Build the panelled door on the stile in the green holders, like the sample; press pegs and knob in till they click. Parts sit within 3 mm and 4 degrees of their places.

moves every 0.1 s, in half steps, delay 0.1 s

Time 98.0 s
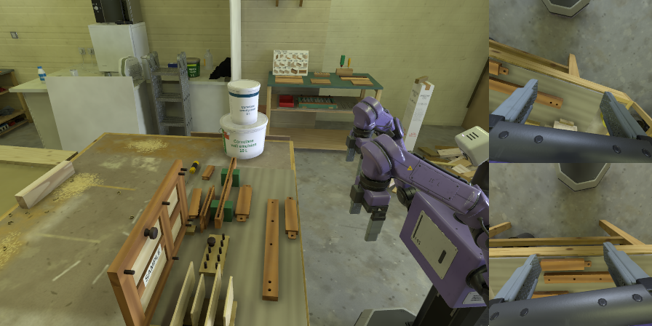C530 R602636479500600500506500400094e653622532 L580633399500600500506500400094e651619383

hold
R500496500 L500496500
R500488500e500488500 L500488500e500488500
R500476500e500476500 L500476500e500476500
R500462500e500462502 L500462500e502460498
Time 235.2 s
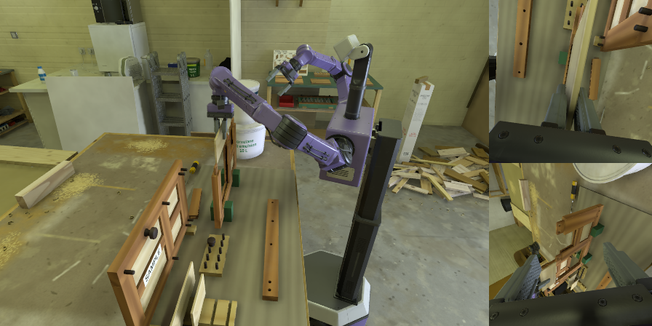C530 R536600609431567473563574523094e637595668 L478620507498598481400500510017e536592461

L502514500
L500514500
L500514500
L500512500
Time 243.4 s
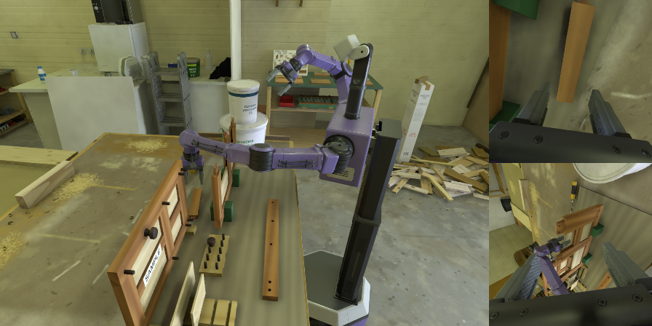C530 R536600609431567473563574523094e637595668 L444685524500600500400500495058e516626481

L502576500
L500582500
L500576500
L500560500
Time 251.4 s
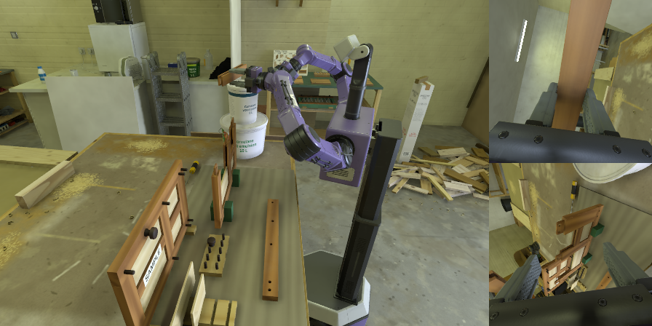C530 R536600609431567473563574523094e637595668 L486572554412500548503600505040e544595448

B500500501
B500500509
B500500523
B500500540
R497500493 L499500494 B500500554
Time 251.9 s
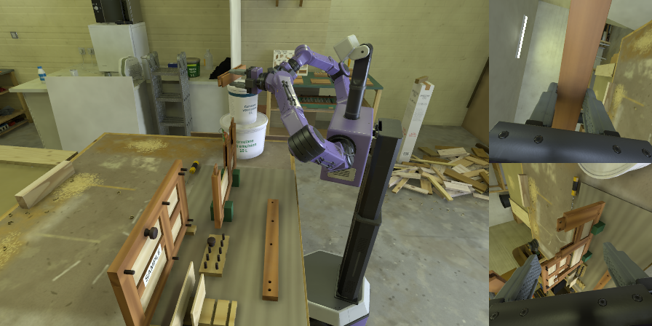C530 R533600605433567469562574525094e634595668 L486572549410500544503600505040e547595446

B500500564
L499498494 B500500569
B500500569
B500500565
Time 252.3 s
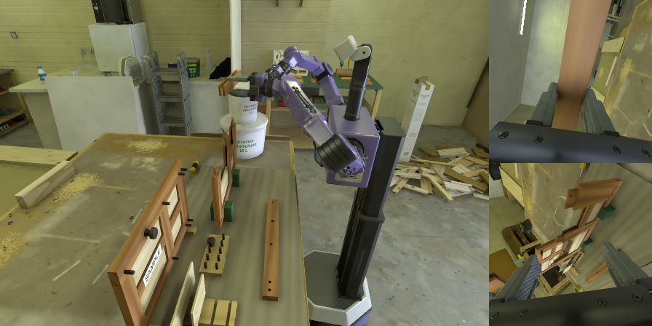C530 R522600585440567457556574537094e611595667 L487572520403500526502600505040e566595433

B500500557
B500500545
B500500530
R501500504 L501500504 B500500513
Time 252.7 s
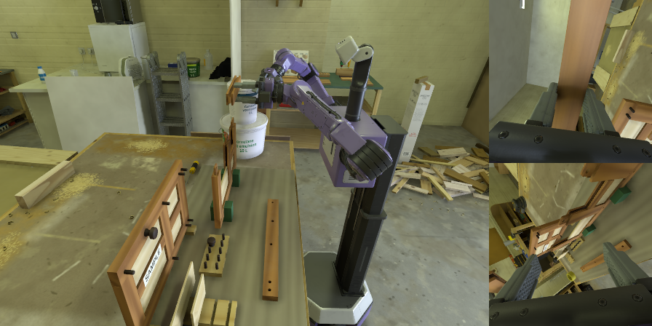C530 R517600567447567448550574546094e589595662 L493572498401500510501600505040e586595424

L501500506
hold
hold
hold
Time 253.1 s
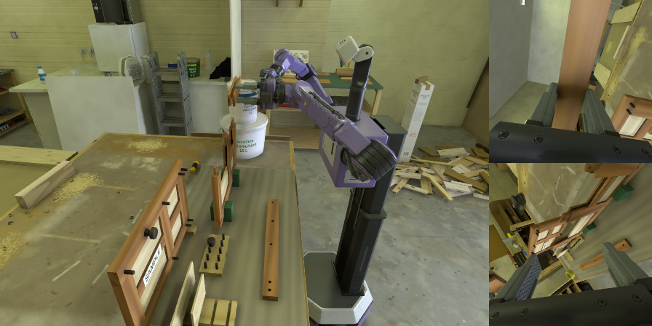C530 R517600567448567448549574546094e587595661 L493572497400500509501600505040e589595423

hold
R509502518496504497500 L494518499
R519502542493510493500 L487540502
R540500572486518487500 L477570506
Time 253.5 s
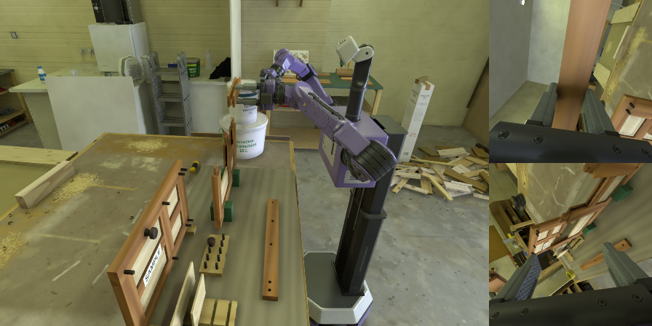C530 R518600568448567448550574545094e587595662 L493574497400500509501600506040e588595423

R557498590481524482500e546574551 L468590506
R569496600477530480500e547590553 L460608507
R575496603475532479500e551594546 L458616505
R573496601476532477500e552590538 L458620505
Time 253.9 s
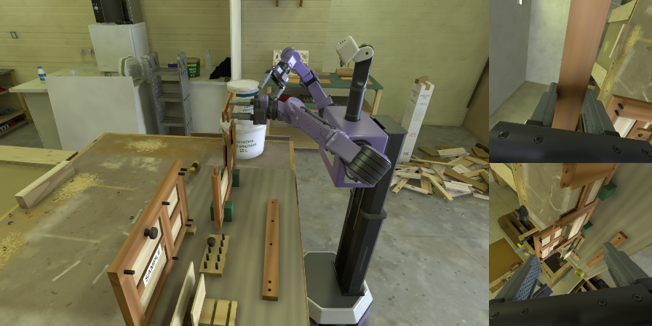C530 R527600583447566447562573528094e594606670 L487589498400500509501600505040e585599422

R571498599476532477500e550584527 L460622505500502498500
R564500597476532477500 L467620504
R558504596474534477500 L471616503
R550506595473534479500 L481604503
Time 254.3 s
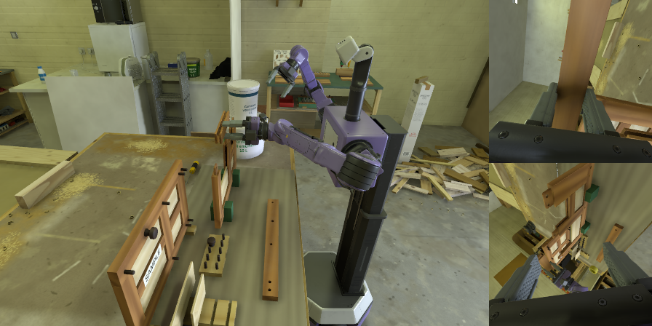C530 R538600600445565448574567505094e603622676 L480609499400501510501600506040e579604422

R544508593475534479500 L489588502
R536510590475534479500 L498568502
R530514589475534479500e537556499 L500552500
R525516588475536479500e535550496 L500532498
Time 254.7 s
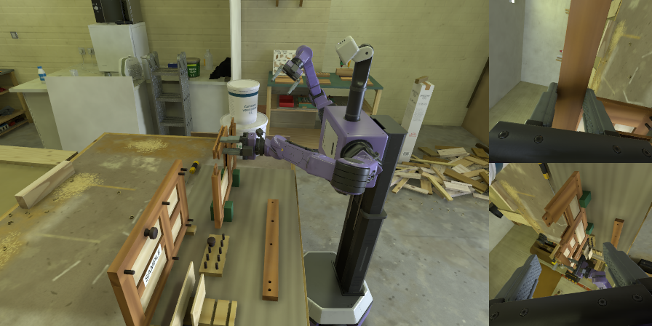C530 R545601615442564449580556480094e610634677 L478624499400501510501600506040e575608423

R521518587477536480500e536542494
R515518586477536480500 L500502500
R509522583477536480500
R503524582477536480500
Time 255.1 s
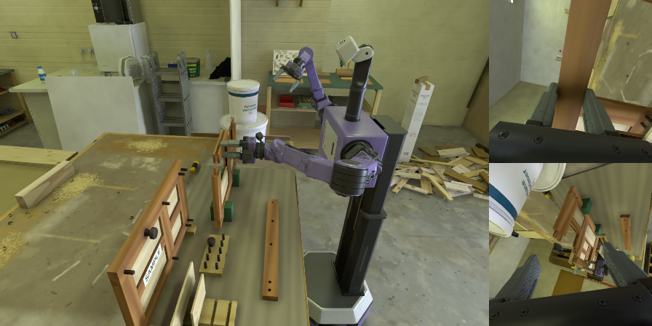C530 R549604630439563452579542456094e616642676 L478627499400501510502600506040e574609423

R499524581477536480500
R496526579477536480500
R494526576479536480500
R490528575479536480500
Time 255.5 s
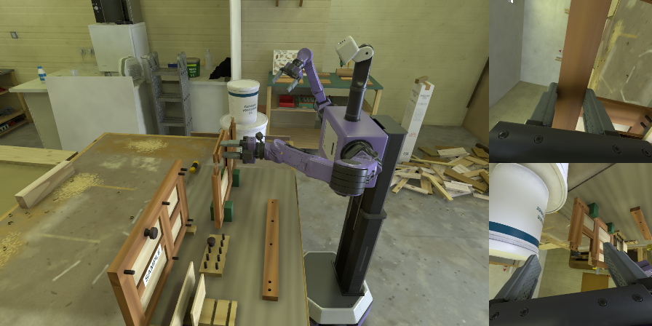C530 R548608644437564456572526435094e620647675 L478627499400501510502600505040e574609423

R488528575479536480500
R484530574480536478500
R483530572480536478500
R481530572480536478500
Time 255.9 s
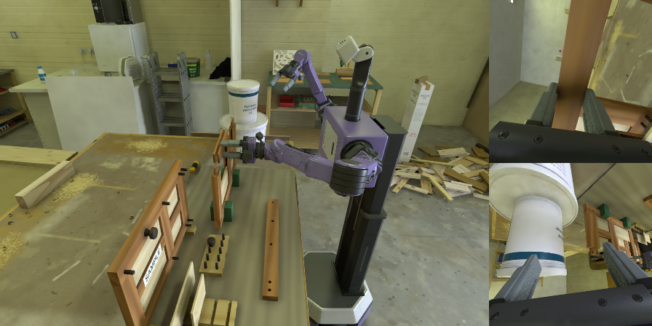C530 R546613657437567461558508419094e623649674 L478627499400501510502600505040e574609423

R481530572480536478500
R478530573480536478500
R478532575480536478500
R480532578481534480500
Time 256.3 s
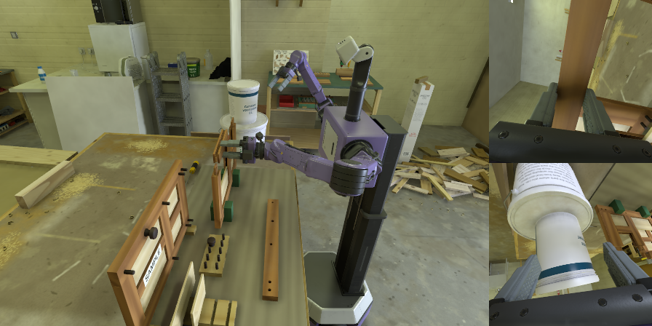C530 R542618669438571466540491409094e624648674 L478627499400501510502600505040e574609423

R484530578483532481500
R491524572486526485500
R499516559492518490500
R502510535495510495500
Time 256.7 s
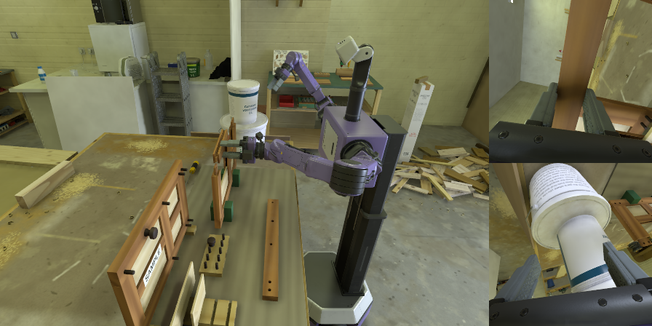C530 R540623682440574469522478405094e623646675 L478627499400501510502600505040e574609423

R503502517
R501500504
hold
hold
L502498500502500500500
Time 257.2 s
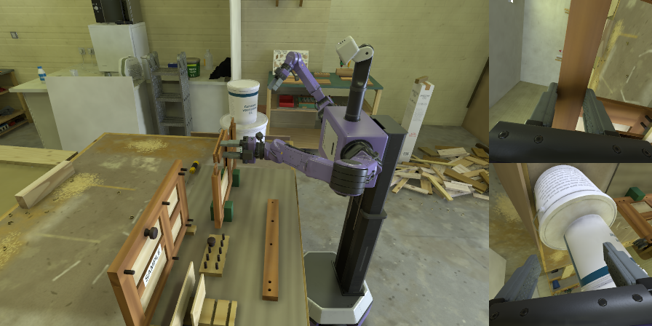C530 R540624685440574470519476405094e623645675 L478627499400501510502600505040e574609423

L502498502
L502500502
L500506502
L500510502
L500514502
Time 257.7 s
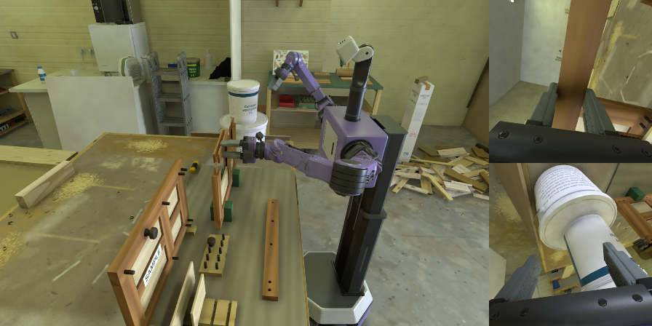C530 R540624685440574470519476405094e623645675 L478627500400501510502600506040e574609423

L500514500
L502514500
L502514500
L502514502
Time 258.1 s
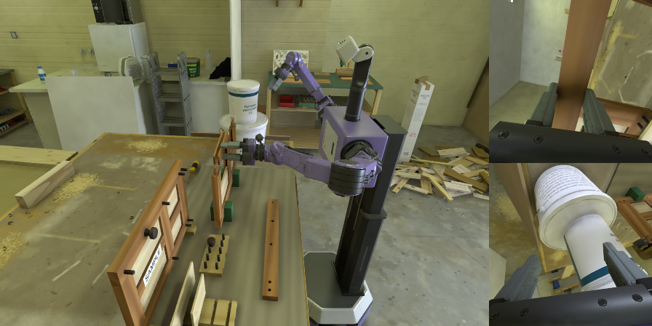C530 R540624685440574470519476405094e623645675 L478630500400501510502600506040e573610423

L500512502
L500514502
L500514500
L502514500
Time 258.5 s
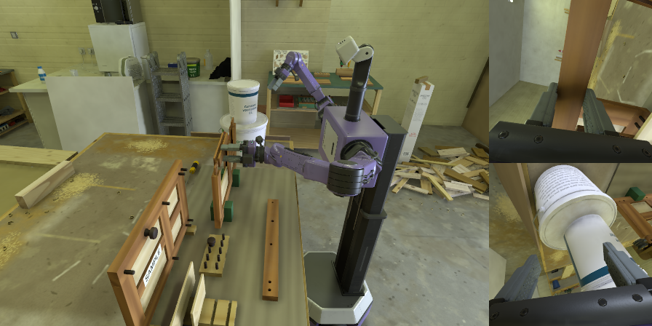C530 R540624685440574470519476405094e623645675 L478632500400501510502600506040e572610424

L502512500
L500512500
L499508496
L499506492
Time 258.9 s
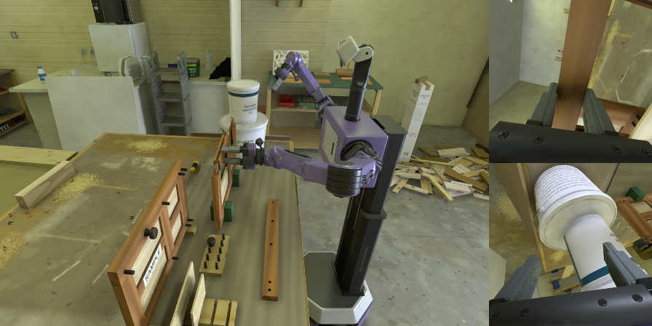C530 R540624685440574470519476405094e623645675 L478635500400501510502600506040e571611424

L500504490
L501504492500502502500
L501504496498502502500
L500504498496500501500
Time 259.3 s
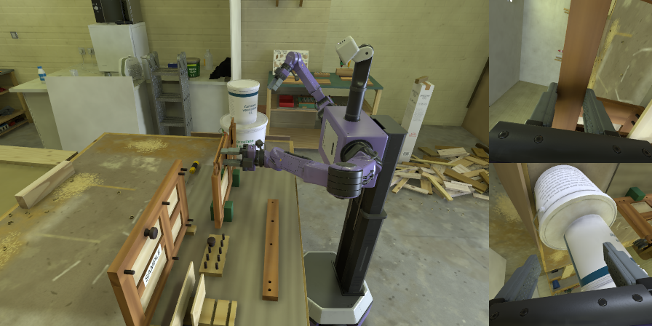C530 R540624685440574470519476405094e623645675 L478636499401501510501600506040e572612423

L500504500
L500504502496500501500
L501506504496500501500
L501508506496500501500
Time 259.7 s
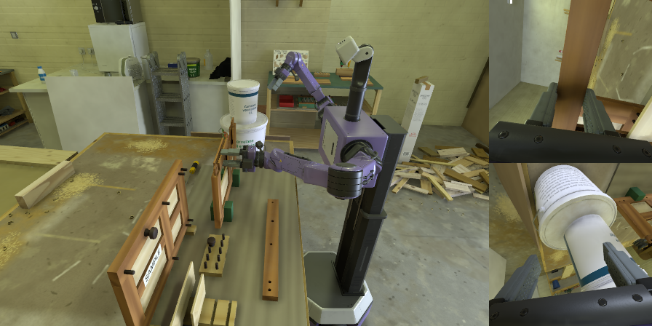C530 R540624685440574470519476405094e623645675 L478636499401500510501600504040e572612423

L501510506
L501512504498500500500
L500512502
L500512500
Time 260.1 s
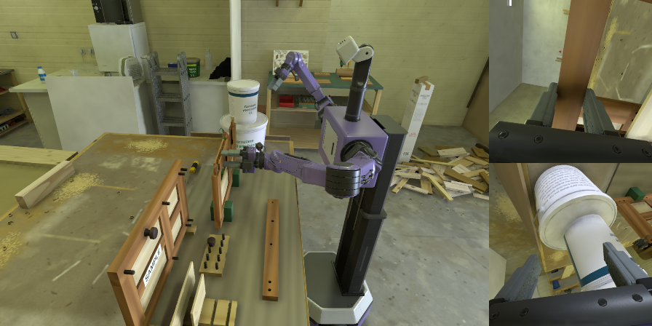C530 R540624685440574470519476405094e623645675 L478638500401500510501600502040e571612424

L500510498
hold
hold
hold
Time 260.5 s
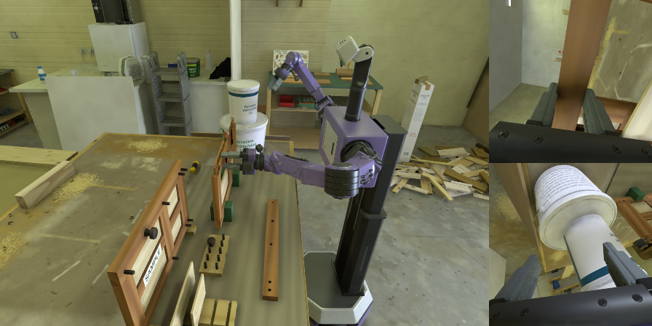C530 R540624685440574470519476405094e623645675 L478640500401501510501600501040e570612424

L502518500
L502540500e487520502
L500564500
L500576500
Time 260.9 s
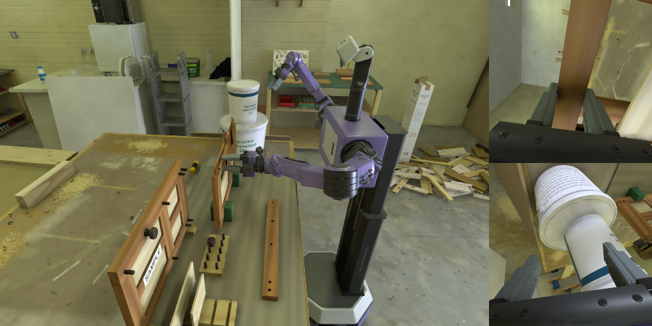C530 R540624685440574470519476405094e623645675 L478644500401501510501600501040e569613424

L500584500
L502582500
L502570500
L500554500
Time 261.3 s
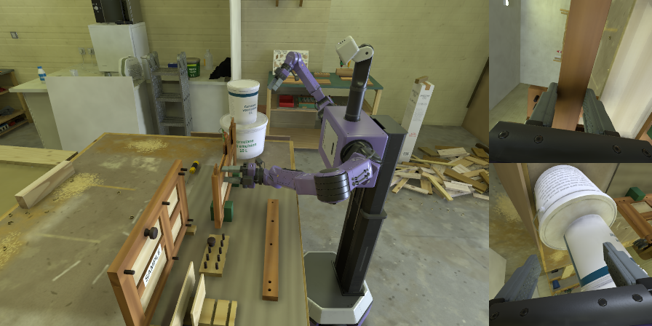C530 R540624685440574470519476405094e623645675 L478658500401500510501600501040e565618426

L500540500
L500530500
hold
hold
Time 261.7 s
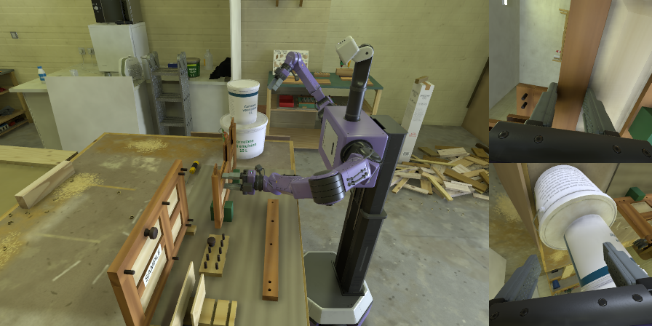C530 R540624685440574470519476405094e623645675 L478665500401500510500600501040e562621428

hold
L500504500
hold
hold
L498500500500500500500
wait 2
L500500500
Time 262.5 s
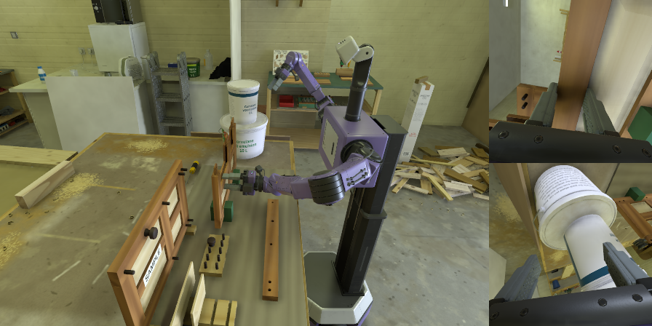C530 R540624685440574470519476405094e623645675 L478665500401500510500600500039e561622428

L500500500
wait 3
R500494480502496500500 L500500500500500500510
R500484457504490503500 L502500498500500500506
R503470427507482505500 L519504497502500498500
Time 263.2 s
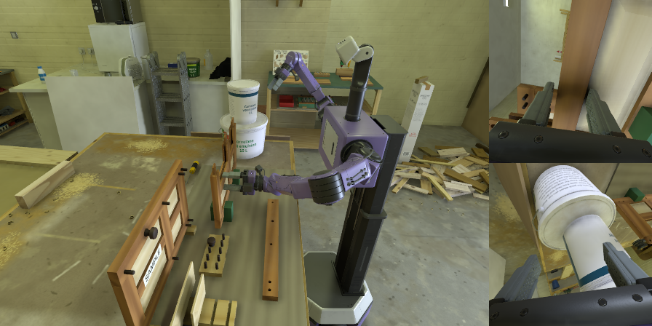C530 R540623683441574469520477405094e623645675 L478665500401500510500600500049e561622428

R509460404508476510500 L536502492505500497500
R515452387510468512500 L544492484512500490500
R520448380510464514500 L540478471520500481540
R520446378510462514500 L524458458527500474540
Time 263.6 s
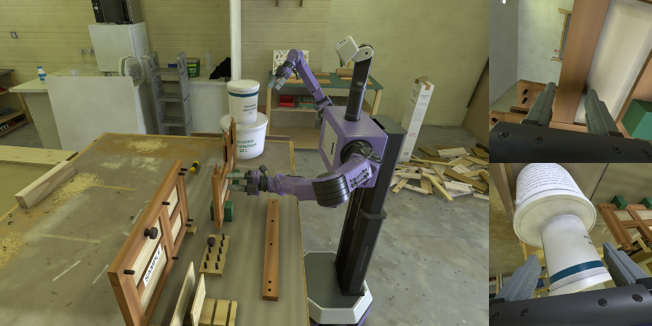C530 R541618670441573466532482407094e621645675 L483665499401502510502600503045e564622426

R520446378510460512500 L509442449530500469540
R517446375510460512500 L503428442532500467513
R513448374510458510500 L503420438533500465500
R511450374510458510500 L510414437532502467500
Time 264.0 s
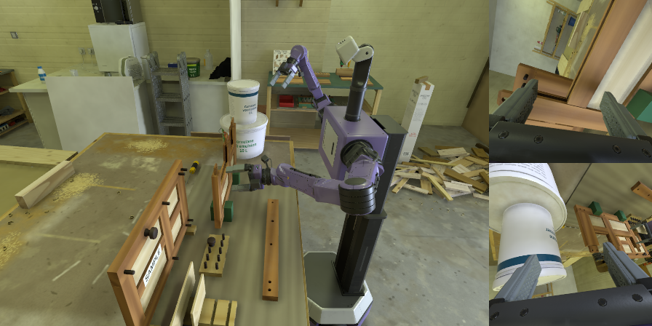C530 R545608647445571457556492417094e617642676 L486655489402519512521595521094e580620416

R507452375511458508500 L516412436534506468500
R503452374511458508500 L524414435536508468500
R497454373511458504500 L528414434536510470500
R493458373512458502500 L537418434538512472500
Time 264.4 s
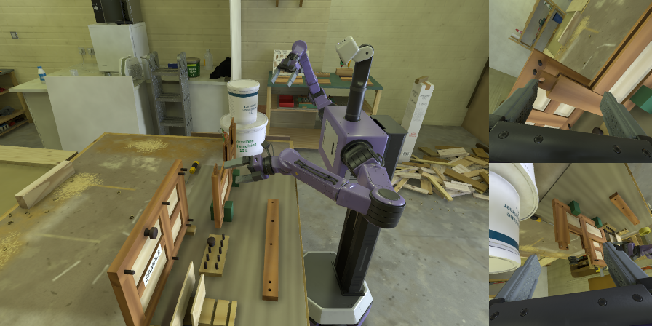C530 R546600626453572449574501433094e610633677 L488640478408534519539584538094e598626410

R487462374514458501500 L543424431538514472500
R478466376514460499500 L549430430539514475500
R469468378516460499500e424402462 L554436427539514477500
R461474381519462497500 L558444425541514477500
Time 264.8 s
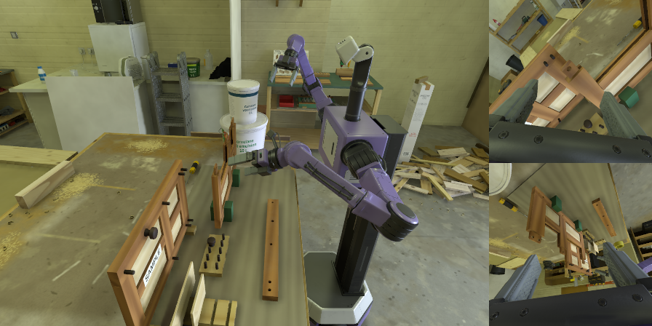C530 R543593605466577446588506453094e601617674 L496627466415541534553567552094e608636408

R455478382521464496500 L563450422540514479500
R453482388521470496500 L565458421542512479500
R456486396519476495500 L566466417542512479500
R468486417514482499500 L569474413542510481500e529536509
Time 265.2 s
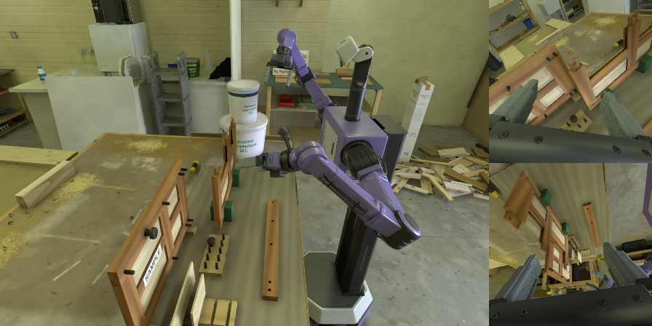C530 R536589585479585451596508473094e587600664 L506618452423540550564547561094e613646409

R481488440508488499500 L572480409542510481500
R492492466 L574488408544508482500e535526510
L574494406544508482500e535524510
L573502402544506484500
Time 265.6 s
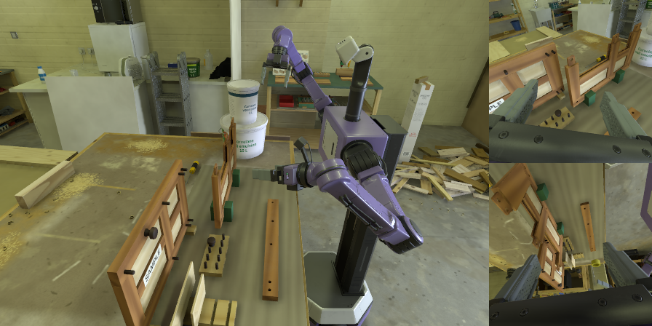C530 R533588575483587455598508480094e579592655 L518614437430532563571524566094e618652411

L572508397544504484500
L570516393544504484500
L571522389542504483500
L569528389539502485500
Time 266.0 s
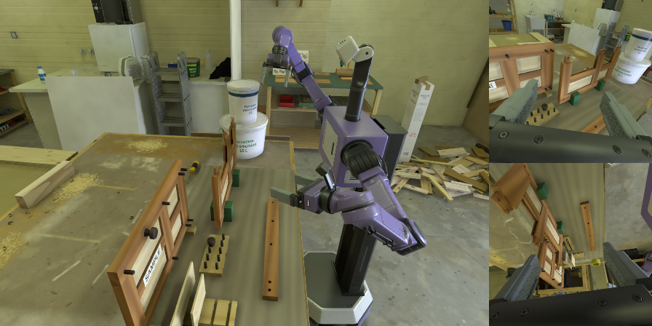C530 R533588575483587454598509480094e579592655 L531615419434520572574501568094e623656413

L567528390539502485500
L562526393535502486500
L555520398531502487500
L543510419522502490500
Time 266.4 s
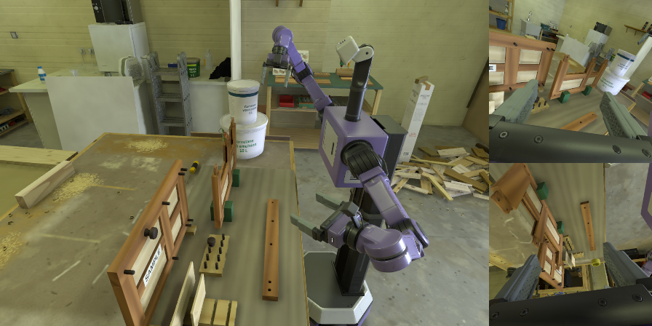C530 R533588575483587454598509480094e579592655 L542619400435508576574481565094e625657414

L531502441514502490500
L516498468507502493500
L506498487
hold
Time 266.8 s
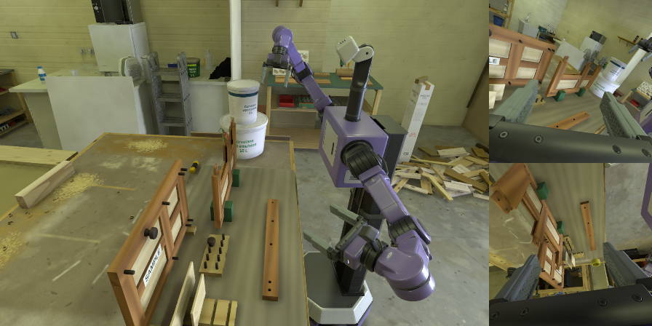C530 R533588575483587454598509480094e579592655 L547620390436503577574473562094e624653412

hold
R500498500
hold
B501500496
B502500484
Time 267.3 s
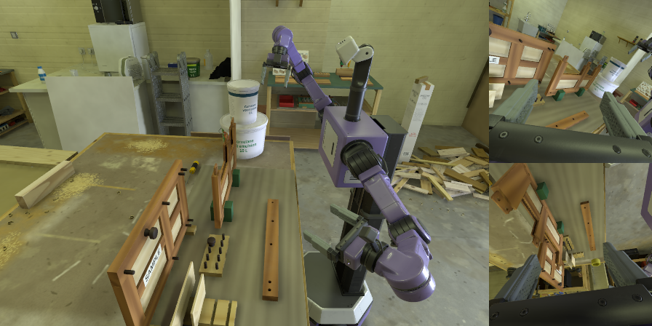C530 R533588575483587454598509480094e579592655 L547620390436504577574472562094e624652412

B504500467
L495500503 B506500451
R497502506 B508500440
R499502506 L495500505 B509499434
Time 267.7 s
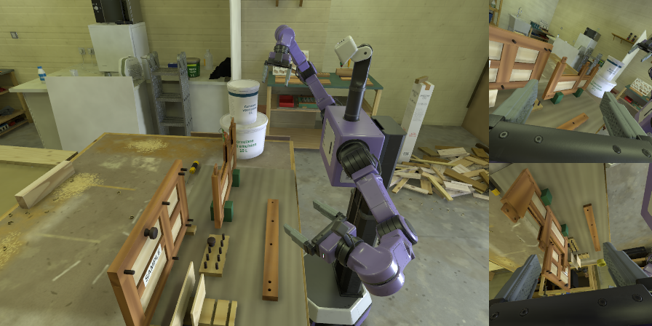C530 R534587580480587456596509473094e587592659 L537620395441504581577472557094e611652413

L497500504 B509499432
B509499434
L502498500 B508500442
B506500454
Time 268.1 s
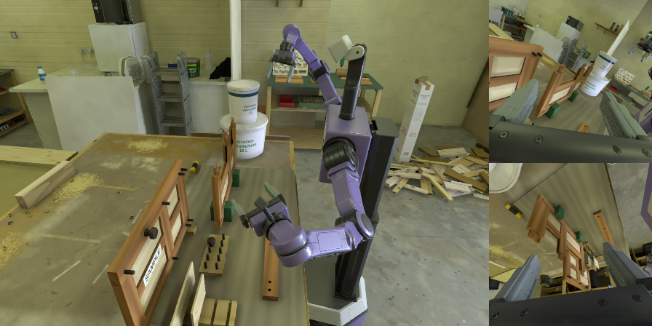C530 R540588602470587461588508453094e608592665 L502620420461504592588472538094e582652419

B504500469
L503500496 B502500485
R501498496 L505500493
hold
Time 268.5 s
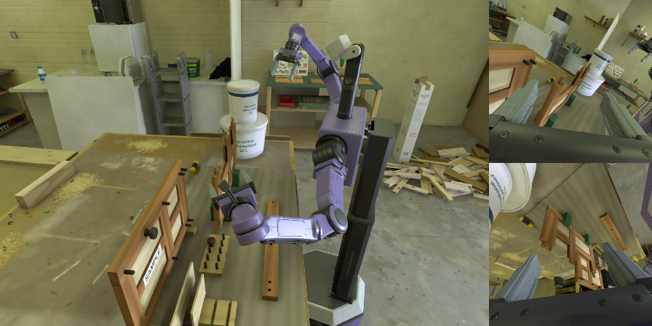C530 R545588610467587464583508444094e618592667 L488620434470504595591472529094e567652425

L503500496
hold
hold
hold
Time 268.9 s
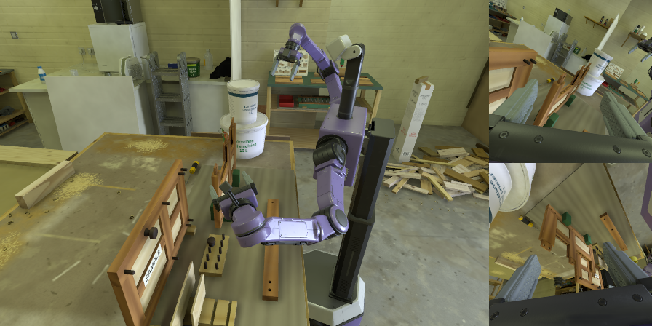C530 R545587610467587464583509444094e618592667 L489620433470504595591472530094e568652424

R500500500 L500500500
hold
hold
hold
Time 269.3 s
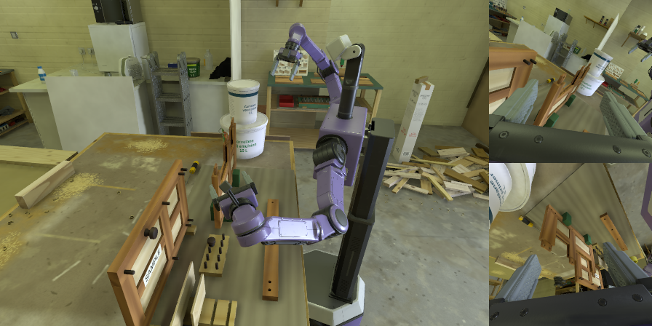C530 R545588610467587464583509444094e618592667 L489620433470504595591472530094e568652424

hold
L497512495492502501460
L496526491484504501460
L496540489473506501460
L496550491465508502474
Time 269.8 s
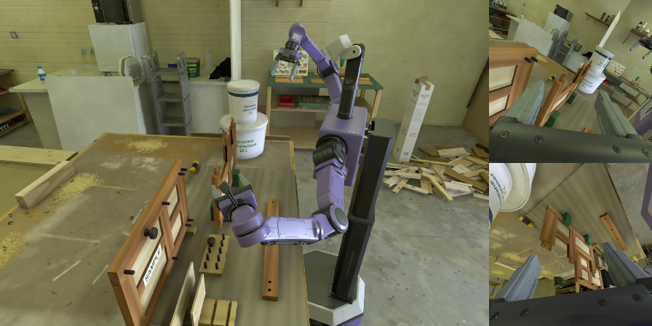C530 R545588610467587464583509444094e618592666 L488622432471507595592474530062e567651424

L498554491459510503500
L500554490457512504500
L500554488455512504500
L499552486455512504500
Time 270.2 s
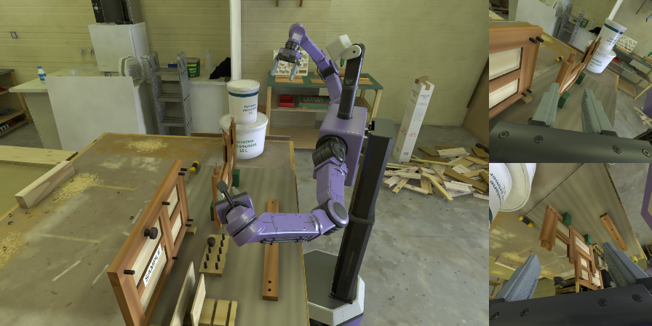C530 R545588610467587464583509444094e618592667 L488631431476528593594482530036e566645423

L499550484455512504500
L498548479455512504500
L496548475455512502500
L495546473455512502500
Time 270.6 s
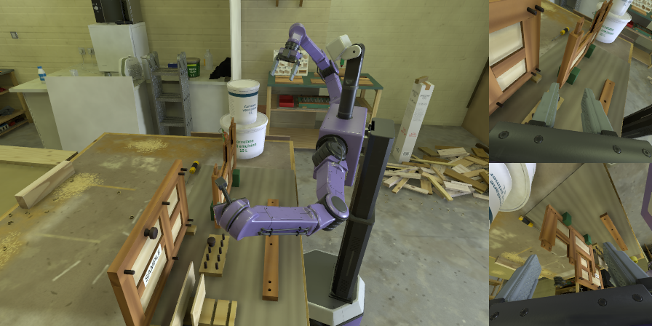C530 R545588610467587464583509444094e618592667 L487639428481551584596492527036e565640423

L493546470455512502500
L492544468455512502500
L490544466453514500500
L488542465453514500500
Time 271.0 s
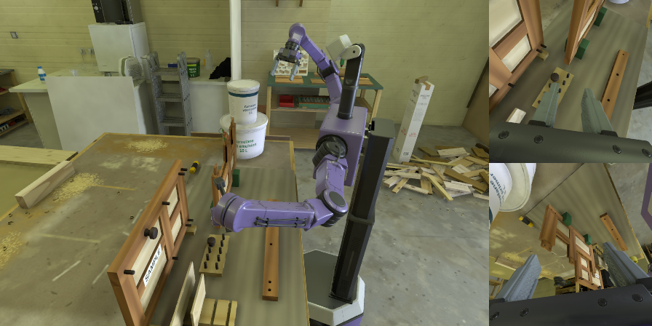C530 R545588610467587464583509444094e618592667 L486647423486571569598499521036e564636423

L487542461453512500500
L485540461455512500500
L483538458455512500500
L481538458456512498500
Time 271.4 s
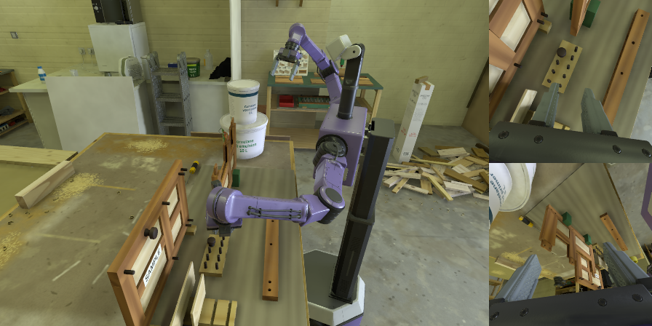C530 R545588610467587464583509444094e618592667 L484654417491587549599503513036e561634423

L480536456454512498500
L478536455454510498500
L476534455453510500500
L474534455453510500500
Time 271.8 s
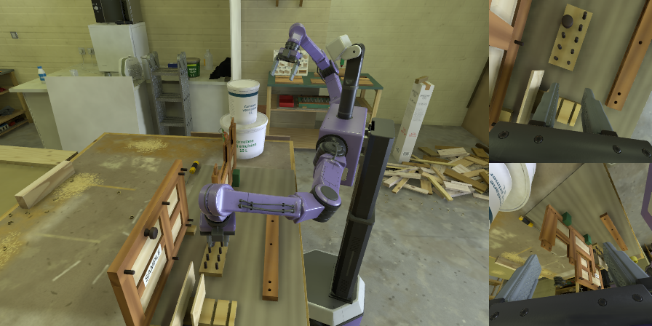C530 R545588610467587464583509444094e618592667 L481661409494597525600504505036e559633424

L472532454454510498500
L470530452454510498500
L468532451454510498500
L466532453456510498500
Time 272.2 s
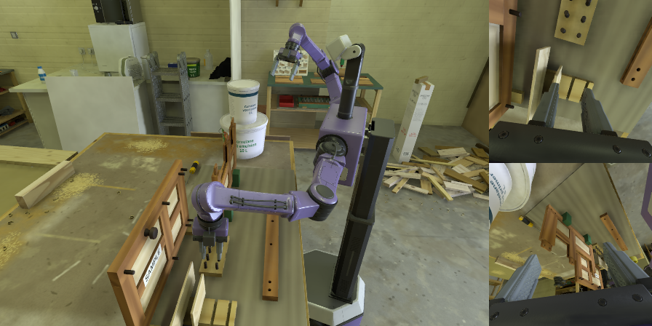C530 R545588610467587464583509444094e618592667 L476667401496600498600504498036e556633425

L466532455456510498500
L468532455457508500500
L472528462465506500500
L479524472475504502500
